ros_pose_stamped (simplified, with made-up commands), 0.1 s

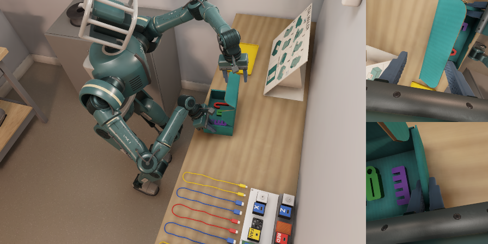R 483 -69 40, 55 7 -83, 12 -99 0, 9. L 546 54 261, 16 1 -99, -98 -13 -16, 68. Base. Camera 702 -816 1198, -26 52 -81, 94 33 -9
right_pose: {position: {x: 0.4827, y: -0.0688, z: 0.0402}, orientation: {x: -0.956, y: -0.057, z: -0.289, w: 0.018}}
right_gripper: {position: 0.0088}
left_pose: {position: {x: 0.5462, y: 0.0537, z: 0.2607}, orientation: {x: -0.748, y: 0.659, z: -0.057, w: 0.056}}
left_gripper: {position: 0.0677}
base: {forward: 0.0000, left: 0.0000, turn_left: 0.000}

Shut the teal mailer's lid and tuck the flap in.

right_pose: {position: {x: 0.4826, y: -0.0688, z: 0.0404}, orientation: {x: -0.956, y: -0.057, z: -0.289, w: 0.019}}
right_gripper: {position: 0.0001}
left_pose: {position: {x: 0.5468, y: 0.0545, z: 0.2587}, orientation: {x: -0.748, y: 0.659, z: -0.057, w: 0.056}}
